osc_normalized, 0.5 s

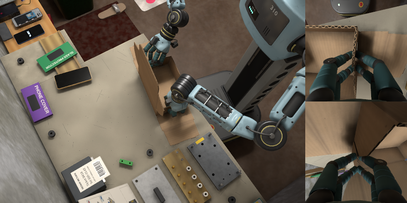R 491 -95 56, 63 28 -72, -18 96 21, 0, tips 18 -5 129, 19 7 131, -19 7 131, -19 -2 129. L 460 117 28, 1 -7 -100, -1 100 -7, 0, tips 18 4 130, 19 -10 130, -19 -8 130, -19 5 129. Base. Camera 745 471 1114, -18 -35 -92, -93 35 5

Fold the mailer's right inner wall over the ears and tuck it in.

[-0.003, -0.002, 0.006, 0.000, 0.000, 0.000, 1.00, 0.002, -0.035, 0.025, 0.000, 0.051, 0.072, 0.000, 0.051, 0.060, 0.000, -0.052, 0.066, 0.000, 0.000, 0.000, 0.000, 0.000, 0.000, 1.00, 0.001, -0.025, -0.020, 0.000, 0.028, -0.026, 0.000, 0.029, -0.030, 0.000, -0.030, -0.026, 0.000, 0.000, 0.000]
